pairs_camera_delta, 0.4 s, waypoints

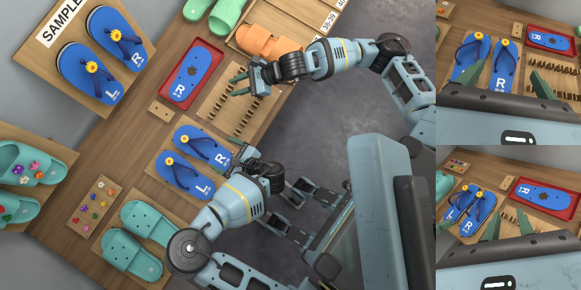R 53 -190 950, -78 17 60, -10 -98 16, 34. L 15 28 945, -65 -31 69, 53 -83 13, 96. Base. Camera 1101, 0 -16 -99

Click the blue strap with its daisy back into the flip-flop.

R: position x=+0 y=-1 z=+1 rotation rx=-0.9 ry=+0.0 rz=+0.2 | L: position x=+0 y=-1 z=+0 rotation rx=+0.1 ry=+0.1 rz=+0.4 | base forward=+0 left=+0 turn_left=+0.0
